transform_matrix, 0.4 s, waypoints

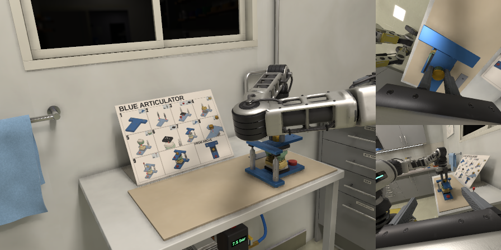R 342 -116 270, 0 99 -15, 100 1 6, 110. L 382 258 142, 1 0 -100, 93 36 0, 27. Base. Camera -372 860 474, 90 -34 -28, -38 -92 -8
right matrix: -0.059 0.998 -0.003 0.342 0.146 0.012 0.989 -0.116 0.988 0.058 -0.146 0.270; gripper: 0.110
left matrix: -0.361 0.932 0.005 0.382 0.932 0.361 -0.001 0.258 -0.003 0.004 -1.000 0.142; gripper: 0.027
base: 0.000 0.000 0.000

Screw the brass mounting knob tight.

left matrix: 0.474 0.881 0.002 0.383 0.881 -0.474 -0.002 0.258 0.000 0.003 -1.000 0.142; gripper: 0.000
